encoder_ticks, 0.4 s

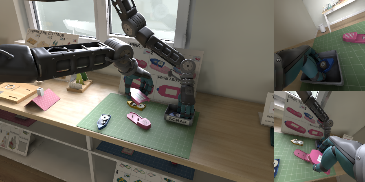R joints 20 48 -63 120 43 -48 1, 324 -57 204, -9 6 -99, 47 88 1, 45, tips 15 14 124, 21 74 125, 4 74 125, -12 73 121. L joints 18 15 -28 57 63 -54 -69, 480 137 24, -10 -4 -99, -41 91 0, 46, tips 16 -14 124, 21 -75 126, 4 -75 125, -13 -75 121. Torso joints 675. Base. Camera 572 -697 593, -31 82 -48, 93 37 2
2271,2591,1331,3418,2541,1506,2063,45,15,14,124,21,74,125,4,74,125,-12,73,121,2248,2216,1730,2695,2762,1435,1260,46,16,-14,124,21,-75,126,4,-75,125,-13,-75,121,675,0,0,2048

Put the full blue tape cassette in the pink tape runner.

2271,2591,1331,3419,2541,1506,2063,30,16,38,120,21,61,122,4,67,123,-12,69,121,2172,2260,1732,2885,2693,1426,1426,56,15,-11,124,21,-83,125,4,-82,125,-13,-82,121,675,0,0,2048
